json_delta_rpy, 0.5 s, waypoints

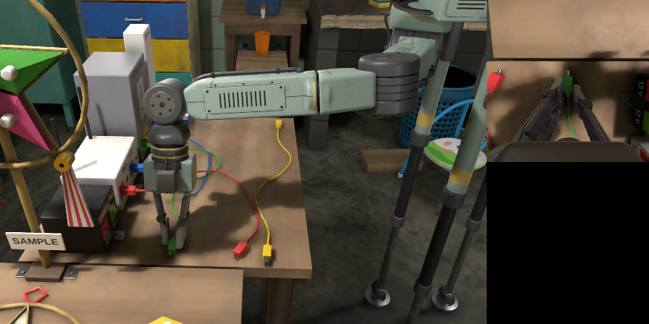R 729 412 824, 0 27 -96, 100 0 0, 14. Base. Camera 579 1016 1387, 3 -83 -55, -100 -4 0

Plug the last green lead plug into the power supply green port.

{"arm": {"position": {"x": 14.4, "y": -11.0, "z": 59.5}, "rotation": {"roll": 0.1, "pitch": 0.0, "yaw": -31.3}, "grip": 0.00}, "base": {"forward": 0.1, "left": 0.0, "turn_left": 0.0}}
